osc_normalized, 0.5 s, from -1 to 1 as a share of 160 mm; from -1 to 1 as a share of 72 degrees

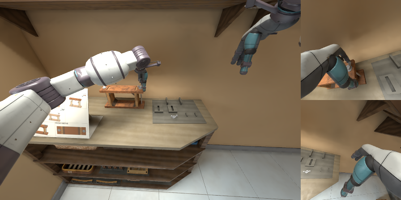R 739 -228 422, 0 0 -100, 98 -17 0, 119, tips 21 -14 152, 30 130 154, 6 130 155. L 855 246 204, 0 0 -100, -88 -47 0, 50, tips 22 -10 153, 21 -106 154, 9 -55 92. Camera 229 23 545, 79 21 -58, 26 -97 0

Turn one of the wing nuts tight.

[-0.001, -0.004, 0.000, 0.000, 0.000, 0.000, -1.00, 0.000, 0.000, 0.000, 0.000, 0.000, 0.000, 0.000, 0.000, 0.000, -0.274, 0.077, -0.007, -0.001, 0.002, 0.133, 0.17, 0.000, 0.000, 0.000, 0.003, 0.001, -0.001, 0.000, 0.000, 0.000]
